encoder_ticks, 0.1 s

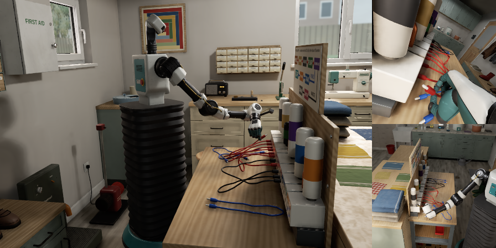R joints 34 16 46 -30 -107 134, 415 -508 69, -4 -29 -96, -81 -56 21, 0, tips 18 38 105, 19 53 107, 6 45 62, -10 43 55, -22 42 51. Torso joints 425. Base. Camera -931 -1746 593, 54 81 -22, 83 -56 -4
2430,2226,2574,1705,829,3576,0,18,38,105,19,53,107,6,45,62,-10,43,55,-22,42,51,425,0,0,2048

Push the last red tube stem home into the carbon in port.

2373,2215,2680,1697,793,3548,0,22,63,87,25,28,87,6,45,62,-10,44,55,-22,42,50,425,0,0,2048
